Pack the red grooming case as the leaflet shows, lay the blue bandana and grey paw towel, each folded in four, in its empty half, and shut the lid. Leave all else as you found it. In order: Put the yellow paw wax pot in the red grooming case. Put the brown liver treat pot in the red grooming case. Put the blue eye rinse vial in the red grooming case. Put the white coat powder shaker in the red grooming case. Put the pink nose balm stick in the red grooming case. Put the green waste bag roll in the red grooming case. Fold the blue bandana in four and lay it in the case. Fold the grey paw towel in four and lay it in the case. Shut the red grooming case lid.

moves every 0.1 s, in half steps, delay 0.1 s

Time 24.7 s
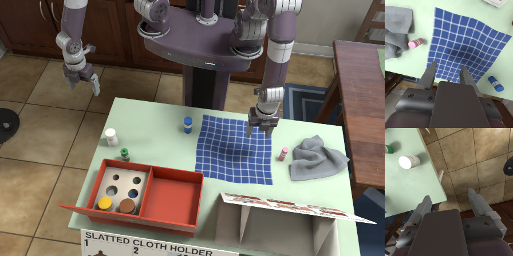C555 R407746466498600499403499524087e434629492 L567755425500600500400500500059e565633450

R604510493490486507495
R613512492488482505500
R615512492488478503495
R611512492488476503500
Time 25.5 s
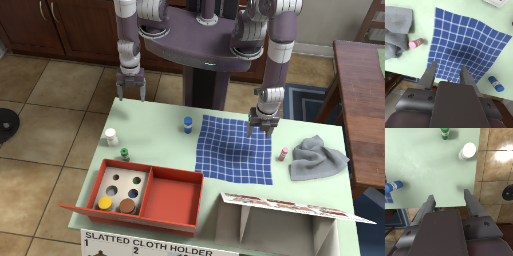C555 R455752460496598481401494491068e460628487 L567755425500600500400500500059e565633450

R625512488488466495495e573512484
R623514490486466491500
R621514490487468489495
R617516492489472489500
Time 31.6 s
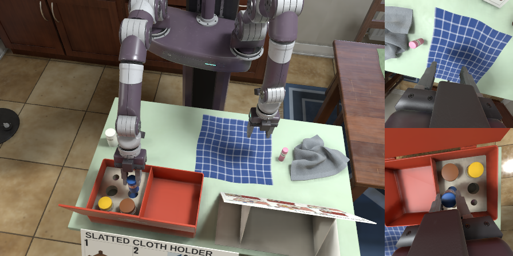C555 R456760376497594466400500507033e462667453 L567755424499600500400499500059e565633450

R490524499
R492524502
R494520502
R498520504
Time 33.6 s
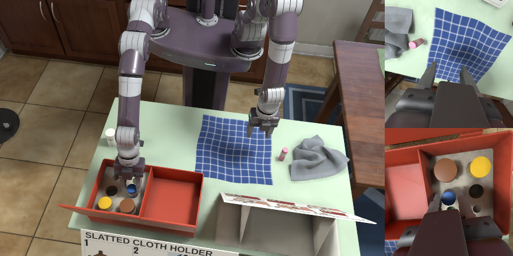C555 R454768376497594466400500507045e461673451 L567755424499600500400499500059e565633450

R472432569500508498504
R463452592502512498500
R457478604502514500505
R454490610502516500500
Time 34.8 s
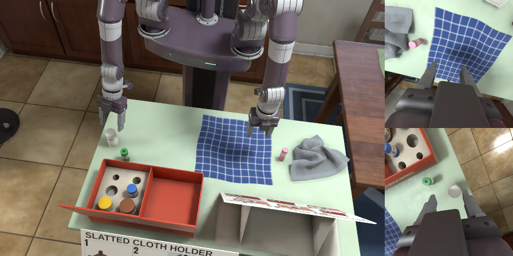C555 R430760436488594468408501538064e446641476 L567755425499600500400499500059e565633450

hold
hold
R500498502500500502500
hold
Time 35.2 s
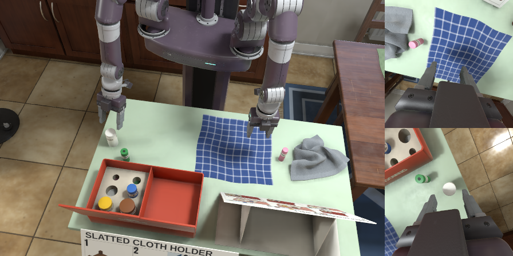C555 R430762438487594469408500539064e446642475 L567755424499600500400499500059e565633450

hold
R496514498
R492532494
R491548488
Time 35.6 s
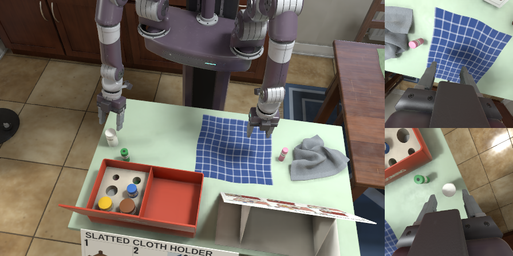C555 R429765437487594469408500539064e444645473 L567755425499600500400499500059e565633450

R491552486
R495540490
R498524496
R500510500
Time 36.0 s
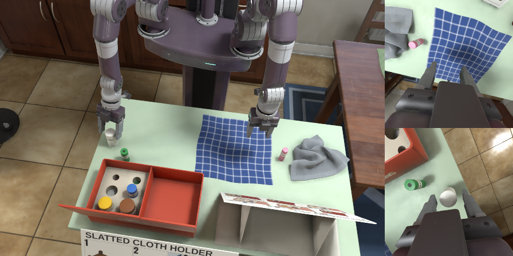C555 R427774434487594469408500539064e442653468 L567755424499600500400499500059e565633450

hold
hold
R500498502500502500469
R500500502
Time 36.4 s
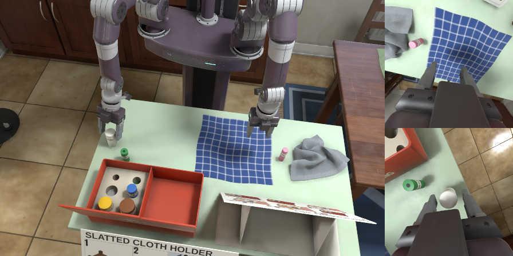C555 R427775434486594469408500539056e442654468 L567755425499600500400499500059e565633450

hold
R500500502
hold
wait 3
R500476502
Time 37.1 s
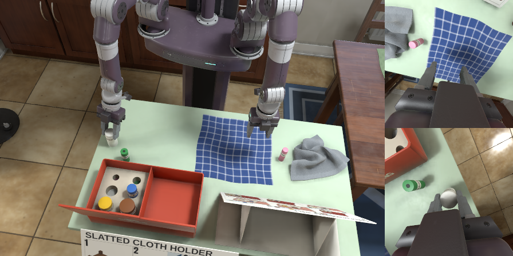C555 R427775434486594469408500539039e442654468 L567755424499600500400499500059e565633450

R500446500
R500418494500498500500
R503404484500496500500
R508408460500494498500
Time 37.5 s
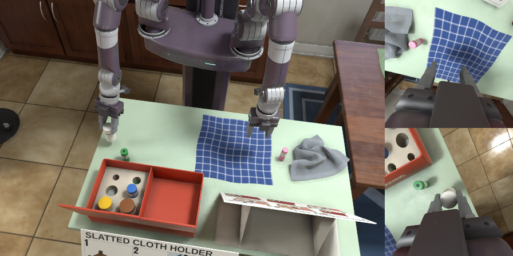C555 R427759432487594468408500538039e446641475 L567755425499600500400499500059e565633450

R511426434500492498500
R515454409500488500500
R517478397498488500500
R517492393498488500500
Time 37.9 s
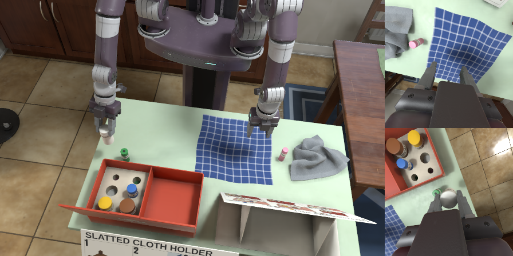C555 R430748414489594468405500531039e449640473 L567755424499600500400499500059e565633450

R517496395498488500500
R517498397498490500500
R517500395496492500500
R515514403496492500500
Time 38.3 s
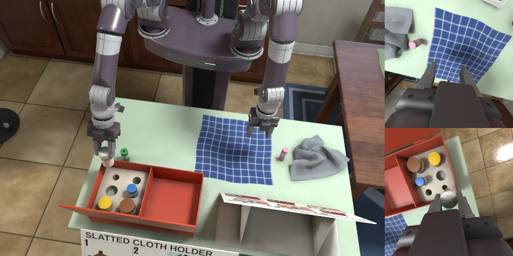C555 R433748391492594468403500524039e451651462 L567755424499600500400499500059e565633450

R514528417498494500500
R509538448498496500500
R503536480
R500522498
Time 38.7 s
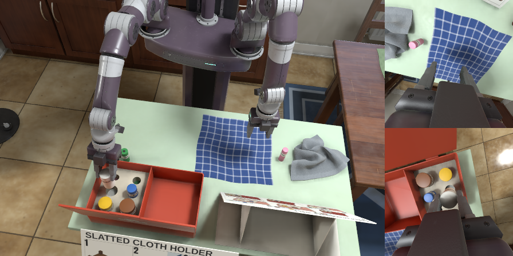C555 R435756378493594468402499521039e452664454 L567755424499600500400499500059e565633450

hold
hold
R500498502
R500500502
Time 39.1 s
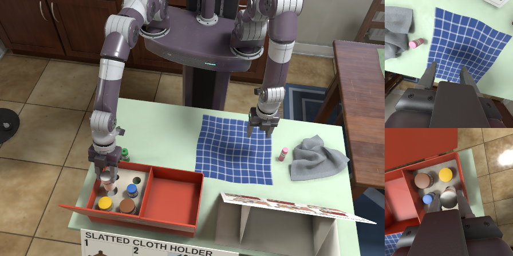C555 R435757378493594467402500521039e452665454 L567755425499600500400499500059e565633450

R500512502
R500524504
R498532504
R498532504
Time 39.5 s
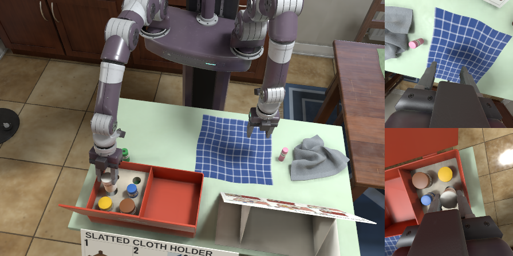C555 R435762378493594467402500521039e452669453 L567755424499600500400499500059e565633450

R500528504
R500524502
R500528502
R500534504
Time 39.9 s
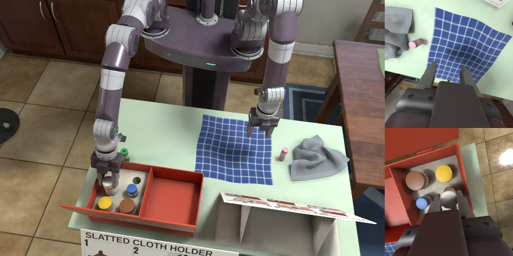C555 R435769378493594467402500521039e451673452 L567755424499600500400499500059e565633450

R500528504
R500520504
R500510504
hold
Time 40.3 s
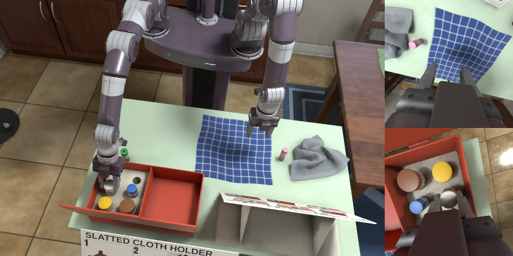C555 R435773378493594467402500521039e451677451 L567755424499600500400499500059e565633450

R500500504500500498500
hold
hold
R502500504500500500510 L518500501492488498497
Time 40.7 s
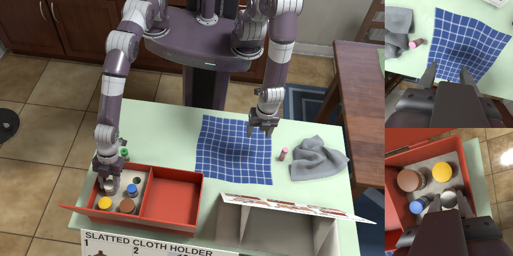C555 R435773378493594466402500521039e451677451 L567755424499600500400499500059e565633450

R502498504500500500508 L540502500482476497492
L562506499472466495500
R500490502 L576508500466456492495
R498470504 L582512500464454492500
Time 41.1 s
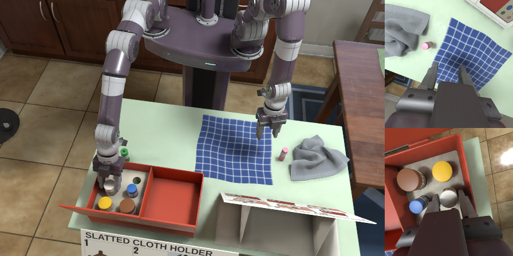C555 R435773378493594466402500521047e451676451 L580756424505598482403500475046e572633452

R497448512502500500500 L584516500466460492500
R492436540506502500500 L568524503480474493500
R487436567508502498503 L548528506494490494500
R481456591510504499500 L526518505
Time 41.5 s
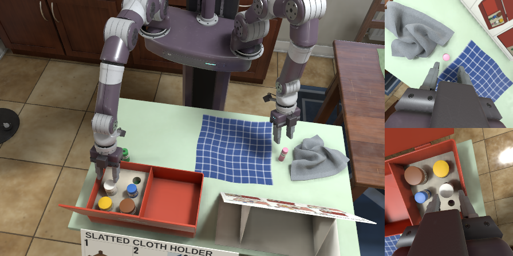C555 R434761386493595469402500522050e450662456 L595762424514594469410499457046e582639451

R477480607512506499500
R474492611514506497500 L498498502
R474494613514506497500
R476494613514508497500
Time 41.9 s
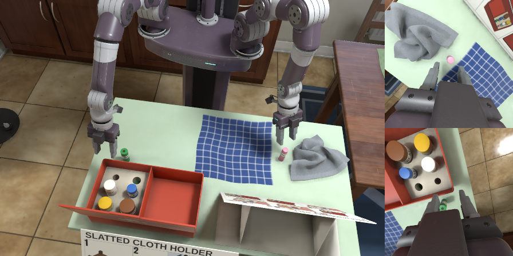C555 R429758409494597478403500526050e447650465 L595763424515594469410500456046e583640451

R478492613514510497503
R478492615514510497500
R478494613514512497505
R478494613514514495500
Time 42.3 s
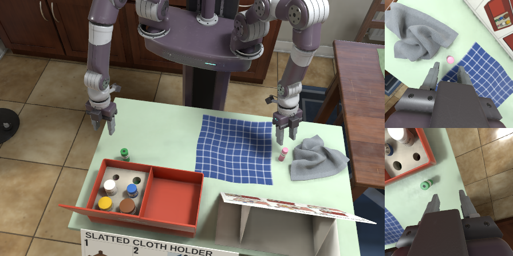C555 R425756434495599487406499533050e443641475 L596763424515594469410500456046e583640451

R478494613514516495506
R476492613514518495500
R478492611512520495500
R483494591510518495500
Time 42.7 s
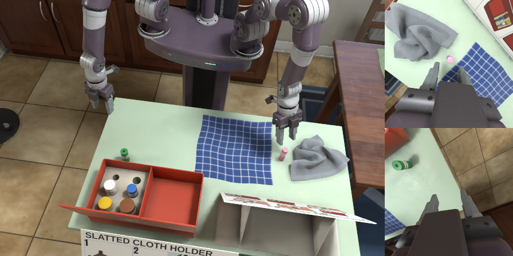C555 R420755458498600496411500545056e439636485 L595763424515594469410500457046e583640451

R489496568508514496500
R492498538
R497500514
hold
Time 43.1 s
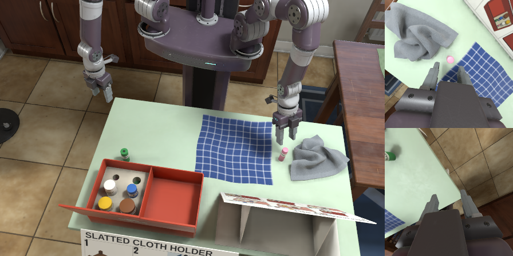C555 R419755467500600500414500551056e437634489 L595763424515594469410500457046e583640451

hold
L502518494
L503540486500502500500
L505550480
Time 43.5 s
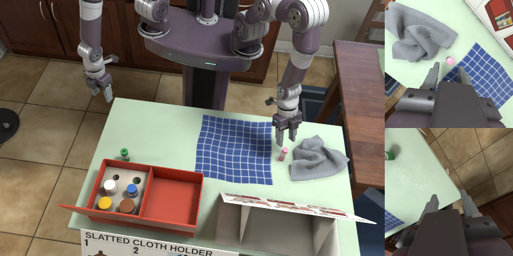C555 R419755467500600500414500550056e437634489 L596767422514594470410500457046e584644447

L509548478
L507536484
L504522494
L502510500
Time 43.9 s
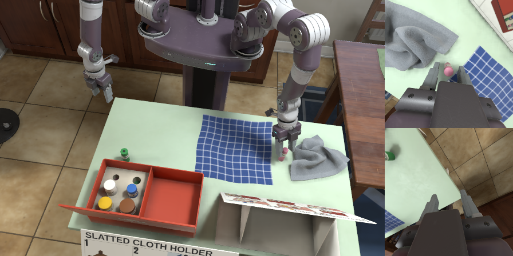C555 R419755466500600500414500551056e437634489 L597776418514594470410500457046e586652442

L500500502
hold
L500498502498500500470
L500500502
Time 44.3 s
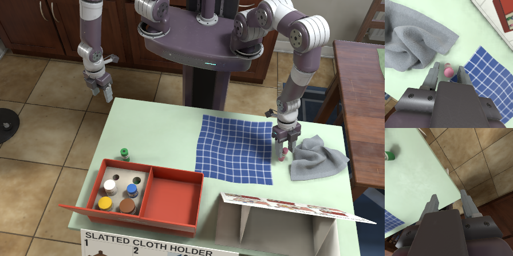C555 R419755467500600500414500551056e437634489 L597776418514594469410500457038e586653442

R500498502
hold
hold
L500500502500500500494
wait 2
L500472500
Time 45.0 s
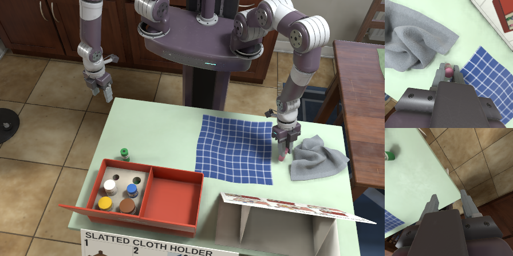C555 R419755467500600500414500551056e437634489 L597776418515594469410500457021e586653442

L498440500
L490408499500504500500
L474394497500508500500
L442408491502518500500
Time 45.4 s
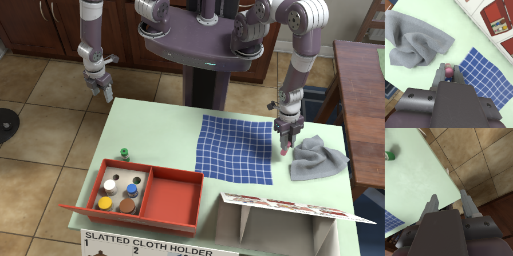C555 R419755467500600500414500551056e437634489 L595759418514594468408500460021e580637452

L413432486502528500500
L391462478500536500500
L379486478500540502500
L375498478500540502500
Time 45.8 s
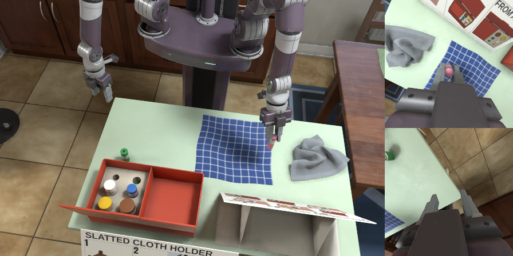C555 R419755467500600500414500551056e437634489 L576749414508594467402501480021e569630456

L375500478500540502500
L373498480500540502500
L373498480500540502500
L373498480498538502500
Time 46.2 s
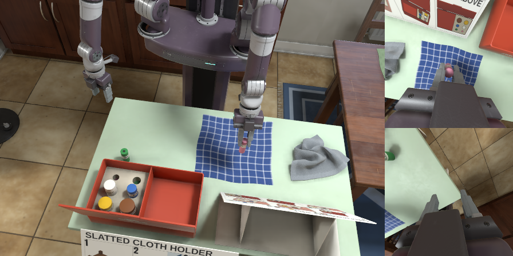C555 R419755467500600500414500551056e437634489 L546750409497594467401501513021e552631454

L371498479498536502500
L371498479500534502500
L371498481500530502500
L371496481500528502500
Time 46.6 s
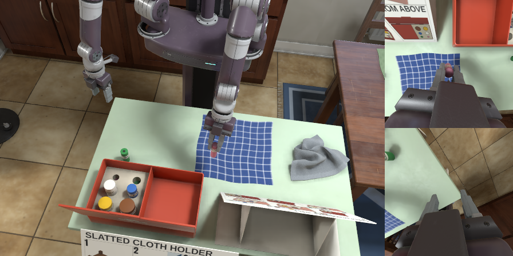C555 R418755467500600500414500551056e437634489 L523750405489594468406500535021e542633452

L371496483500528500500
L371496483498526500500
L373498482498524502500
L375498482500522504500
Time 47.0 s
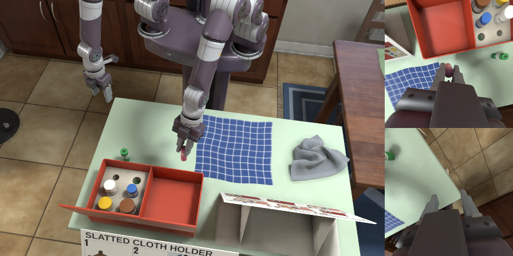C555 R418755467500600500414500551056e437634489 L492750400483594471416501554021e525640452

L377498482500522502500
L377498480500520502500
L379498480498516504500
L379498480498516504500
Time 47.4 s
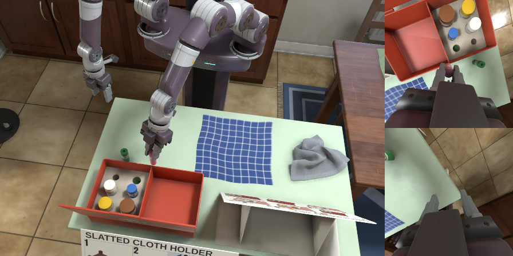C555 R418755467500600500414500551056e437634489 L465750395479594474424500565021e513651450

L381500482500516502500
L387514482500514502500
L403530483498512502500
L440540491
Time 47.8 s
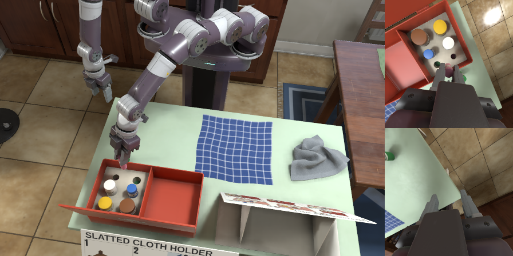C555 R418755467500600500414500551056e437634489 L441753391477595477431501573021e502671448

L476542499
L496526500
hold
L502498502
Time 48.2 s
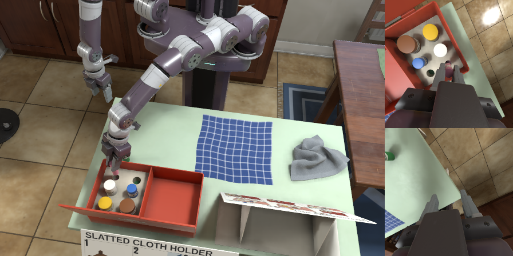C555 R418755467500600500414500551056e437634489 L438759391475594477432500573021e500679448

hold
L502500502
L500510500
L498522500
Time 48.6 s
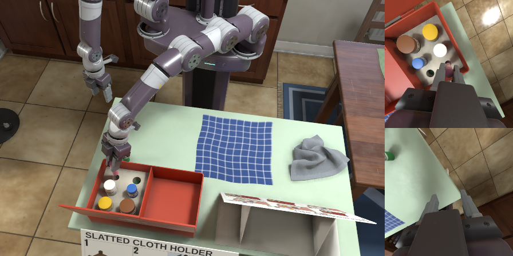C555 R418755467500600500414500551056e437634489 L438760391476594477432500573021e500680448

L498530502
L498530502
L500526500
L502524502
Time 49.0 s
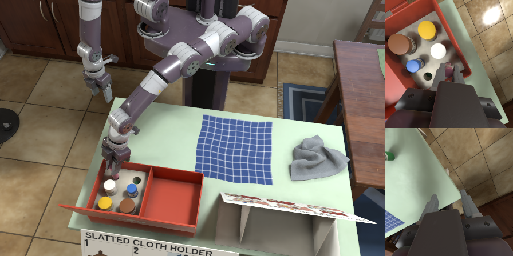C555 R418755467500600500414500551056e437634489 L437767391476594477432500573021e499687448

L502526502
L502530502
L504528502
L504520502
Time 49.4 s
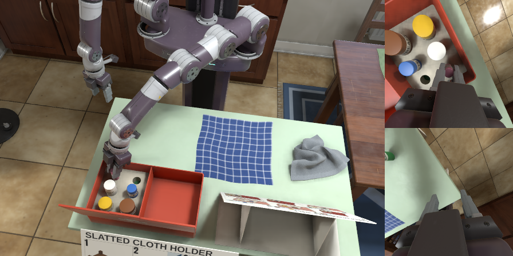C555 R418755467500600500414500551056e437634489 L437773391476594477432500573021e499692448

L504510500
hold
hold
L502500502
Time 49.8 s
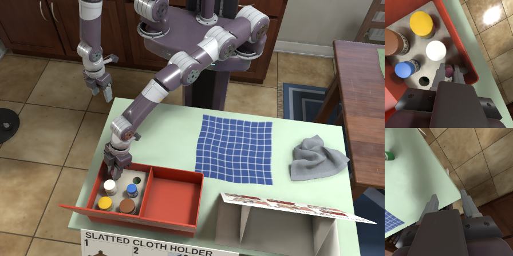C555 R418755467500600500414500551056e437634489 L437775391475594477432500573021e499695448

R504498496 L502500502500500500510
R513500481498494500500 L502498502500500500508
R524502459496488502500
R537504436494482504500 L504494500
